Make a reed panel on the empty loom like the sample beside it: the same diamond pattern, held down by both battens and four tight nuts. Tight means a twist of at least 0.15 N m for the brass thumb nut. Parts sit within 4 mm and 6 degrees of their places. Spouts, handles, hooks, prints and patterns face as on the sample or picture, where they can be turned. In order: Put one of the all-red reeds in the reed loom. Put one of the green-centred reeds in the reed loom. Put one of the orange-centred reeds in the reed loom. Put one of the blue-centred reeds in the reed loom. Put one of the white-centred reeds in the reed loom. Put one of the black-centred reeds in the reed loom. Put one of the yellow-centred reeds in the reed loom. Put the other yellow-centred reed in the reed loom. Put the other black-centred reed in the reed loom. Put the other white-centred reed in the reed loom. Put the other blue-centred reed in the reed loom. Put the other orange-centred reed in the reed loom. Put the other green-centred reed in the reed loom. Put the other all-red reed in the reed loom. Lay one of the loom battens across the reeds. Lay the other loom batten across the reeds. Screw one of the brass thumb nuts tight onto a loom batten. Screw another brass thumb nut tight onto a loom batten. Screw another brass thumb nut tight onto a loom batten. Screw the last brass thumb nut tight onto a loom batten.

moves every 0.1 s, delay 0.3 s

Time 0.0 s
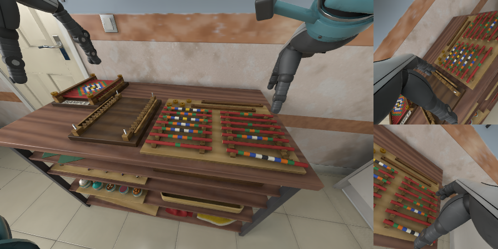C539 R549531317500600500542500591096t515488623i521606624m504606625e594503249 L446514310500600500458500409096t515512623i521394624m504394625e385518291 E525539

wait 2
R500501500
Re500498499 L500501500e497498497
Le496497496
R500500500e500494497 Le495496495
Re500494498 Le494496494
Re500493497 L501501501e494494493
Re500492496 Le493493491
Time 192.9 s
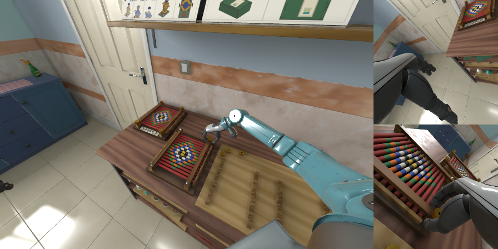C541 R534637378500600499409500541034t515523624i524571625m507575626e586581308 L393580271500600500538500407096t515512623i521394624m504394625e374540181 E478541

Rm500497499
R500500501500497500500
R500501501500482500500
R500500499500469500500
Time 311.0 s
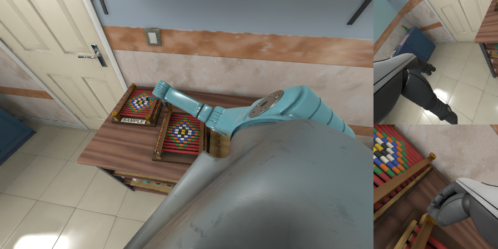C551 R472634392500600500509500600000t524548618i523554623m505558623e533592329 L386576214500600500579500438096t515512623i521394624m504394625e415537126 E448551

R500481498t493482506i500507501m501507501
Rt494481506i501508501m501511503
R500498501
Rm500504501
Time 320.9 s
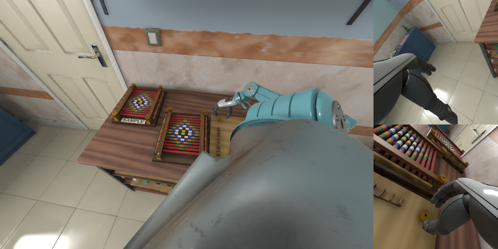C551 R550640379500600500408500540039t515519624i524574625m507573626e597572309 L386576214500600500579500438096t515512623i521394624m504394625e415537127 E448551

Rt500503500i500496500
Rt500496501m500497501
Ri500496500m500497500
Rt501515496i499494498m499493497
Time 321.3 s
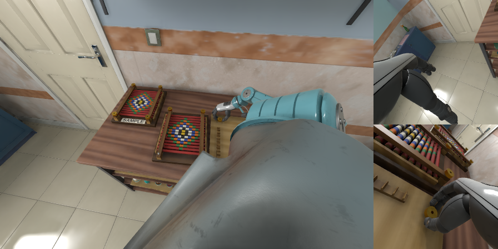C551 R550645380500600500408500539026t515526624i524568625m507567625e595575310 L386576214500600500579500438096t515512623i521394624m504394625e415537127 E448551

R500499500t503531490i498487496m499486494
R500497500t500503500i500499500m500498500
R500494500t501515496i499491498m500491497
R500488500t503529488i498483494m499484493
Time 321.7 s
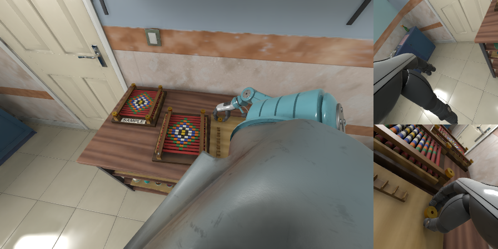C551 R550645379500600500408500539021t515527624i524564625m506563625e595575310 L386576214500600500579500438096t515512623i521394624m504394625e415537126 E448551

R499480500t503532487i497483494
R497467498500497500500t502529489i497484495m499485494e510483500
R493459494500494500500t502524492i497486496m500487495e511480501
R480463486500489500500t501520494i499489497m501489496
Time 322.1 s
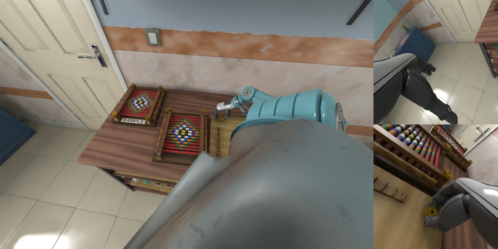C551 R550642379500600500408500539019t516529624i524564625m506562625e597572309 L386576214500600500579500438096t515512623i521394624m504394625e415537126 E448551

R468475477500484500500t500515496i499491498m501492497
R460487471500482500500t499511497i499494498m501494498
R457495469499481500500t499508498i499495499m500496498
R456498468499481500500t499506499i499497499m500497499e495494515
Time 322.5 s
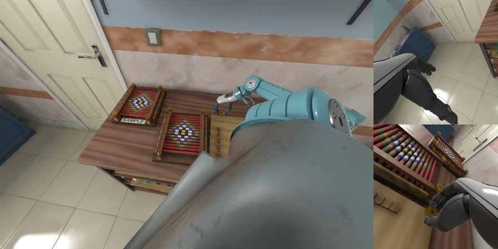C551 R544627375500600500404500528019t516528624i524564625m506562625e600566310 L386576214500600500579500438096t515512623i521394624m504394625e414537126 E448551

R456499468500482500500t500505499m500498499
R457499468500482501500t500504499i499498499
R457499469499482501500
R455499471499481501500
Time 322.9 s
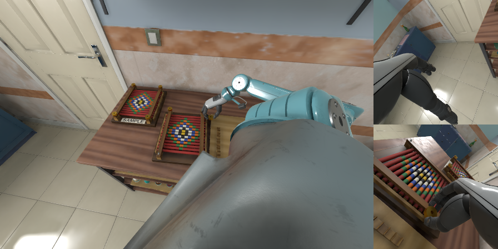C551 R527625362501600500400501501022t515526624i524564625m507562625e598564315 L386576214500600500579500438096t515512623i521394624m504394625e414537126 E448551

R456499474500482500500t501509498i500496499m500496498e475483539
R461499479500484500500t501514497i499494499m499494498e474479538
R467499482499487501500t502517496i499492498m499492497
R471499485499489501500e477502519
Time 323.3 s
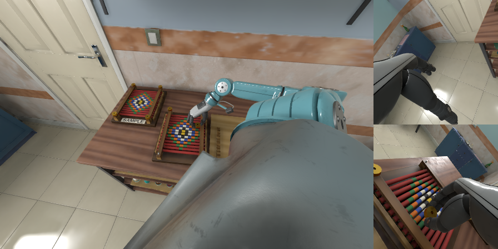C551 R508625349501600500403501475022t515526624i523564625m507562625e590560328 L386576214500600500579500438096t515512623i521394624m504394625e414537126 E448551

R468499481500487501500t501513497m500493498e475531507
R460499473500485501500t500511497i499494498m500494498e467548502
R457498467500483501500t500508498i499495499m500496498e459548501
R458497465500482500500t500506499i499496499m500497499
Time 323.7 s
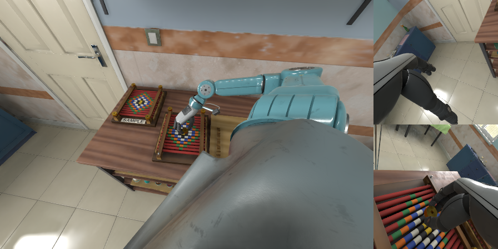C551 R495624342501600500410501457020t515527624i524564625m506562625e580561337 L386576214500600500579500438096t515512623i521394624m504394625e414537127 E448551

R461499464500483500500t500505499i499497499
R463501466500484501500
R472505474500489501500t500505499m500498499
R482509484499495500500
